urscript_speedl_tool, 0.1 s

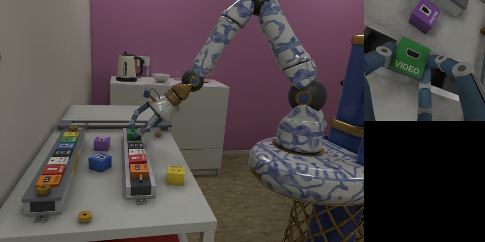R -135 298 895, -71 69 -13, -18 0 98, 32, tips 0 -50 148, 10 5 147, -8 6 146. Base. Camera 1214, 2 28 96, 100 -6 0

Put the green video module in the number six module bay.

speedl(in_tool([0.000, 0.000, 0.000, 0.00, 0.00, 0.00]), a=5)
rq_move(225)
set_thumb([0.000, 0.000, 0.000])
set_index([0.000, 0.000, 0.000])
set_middle([0.000, 0.000, 0.000])
set_base([0.000, 0.000, 0.00])
